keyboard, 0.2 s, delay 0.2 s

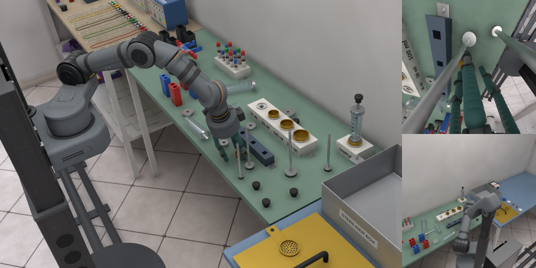R -21 1041 1235, 16 97 19, -15 21 -97, 56. Base. Camera 1069, -8 60 79, 99 13 0

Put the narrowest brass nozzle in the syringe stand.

> x26
